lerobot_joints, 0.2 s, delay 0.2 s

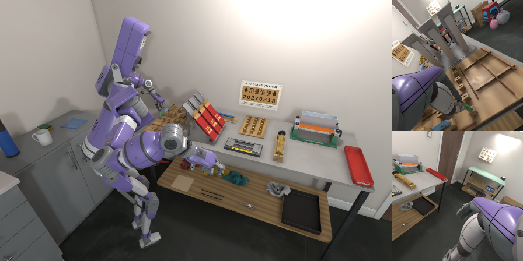R joints 133 136 -79 105 89 -80 13, 176 -617 321, 17 19 -97, 76 -65 1, 88, tips 15 -5 124, 24 98 126, 6 98 125, -10 40 66. L joints 75 90 -80 104 118 -41 -61, 382 370 101, -1 1 -100, -57 82 2, 0, tips 15 -36 124, 16 -56 126, 6 -44 74, -10 -40 66. Torso joints 470. Base. Camera -164 -1110 881, 44 72 -54, 85 -52 -1
{"right_j1.pos": 133.3, "right_j2.pos": 135.7, "right_j3.pos": -78.8, "right_j4.pos": 105.4, "right_j5.pos": 88.6, "right_j6.pos": -80.4, "right_j7.pos": 12.9, "right_grip.pos": 92, "right_thumb_x.pos": 15.1, "right_thumb_y.pos": -4.7, "right_thumb_z.pos": 124.3, "right_index_x.pos": 23.8, "right_index_y.pos": 98.0, "right_index_z.pos": 125.6, "right_middle_x.pos": 6.2, "right_middle_y.pos": 98.4, "right_middle_z.pos": 125.3, "right_ring_x.pos": -10.0, "right_ring_y.pos": 39.9, "right_ring_z.pos": 65.6, "left_j1.pos": 75.1, "left_j2.pos": 89.5, "left_j3.pos": -79.9, "left_j4.pos": 103.8, "left_j5.pos": 117.8, "left_j6.pos": -40.9, "left_j7.pos": -61.0, "left_grip.pos": 0, "left_thumb_x.pos": 15.2, "left_thumb_y.pos": -36.2, "left_thumb_z.pos": 124.5, "left_index_x.pos": 16.2, "left_index_y.pos": -56.2, "left_index_z.pos": 125.9, "left_middle_x.pos": 5.8, "left_middle_y.pos": -43.6, "left_middle_z.pos": 74.0, "left_ring_x.pos": -9.7, "left_ring_y.pos": -40.0, "left_ring_z.pos": 65.6, "t1.pos": 470.0, "forward.pos": 0.0, "left.pos": 0.0, "turn_left.pos": 0.0}

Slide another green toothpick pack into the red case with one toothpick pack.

{"right_j1.pos": 133.3, "right_j2.pos": 135.7, "right_j3.pos": -78.8, "right_j4.pos": 105.4, "right_j5.pos": 88.5, "right_j6.pos": -80.4, "right_j7.pos": 12.9, "right_grip.pos": 92, "right_thumb_x.pos": 15.2, "right_thumb_y.pos": -4.9, "right_thumb_z.pos": 124.3, "right_index_x.pos": 23.7, "right_index_y.pos": 98.6, "right_index_z.pos": 125.6, "right_middle_x.pos": 6.2, "right_middle_y.pos": 98.6, "right_middle_z.pos": 125.3, "right_ring_x.pos": -10.0, "right_ring_y.pos": 40.0, "right_ring_z.pos": 65.5, "left_j1.pos": 74.9, "left_j2.pos": 89.3, "left_j3.pos": -80.0, "left_j4.pos": 103.6, "left_j5.pos": 117.7, "left_j6.pos": -40.5, "left_j7.pos": -61.2, "left_grip.pos": 0, "left_thumb_x.pos": 15.0, "left_thumb_y.pos": -40.4, "left_thumb_z.pos": 123.7, "left_index_x.pos": 17.1, "left_index_y.pos": -50.2, "left_index_z.pos": 125.9, "left_middle_x.pos": 5.8, "left_middle_y.pos": -43.7, "left_middle_z.pos": 74.1, "left_ring_x.pos": -9.7, "left_ring_y.pos": -40.2, "left_ring_z.pos": 65.2, "t1.pos": 470.0, "forward.pos": 0.0, "left.pos": 0.0, "turn_left.pos": 0.0}
